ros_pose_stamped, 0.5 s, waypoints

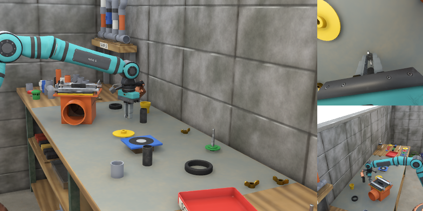R 812 295 47, 0 0 -100, -63 78 0, 17. Camera 781 -1529 547, 9 97 -24, 100 -9 2
pose: {position: {x: 0.8116, y: 0.2954, z: 0.0473}, orientation: {x: 0.333, y: -0.943, z: -0.001, w: 0.001}}
gripper: {position: 0.0168}

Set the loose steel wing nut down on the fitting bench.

pose: {position: {x: 0.8104, y: 0.2954, z: 0.0139}, orientation: {x: 0.274, y: -0.962, z: 0.000, w: 0.000}}
gripper: {position: 0.0358}
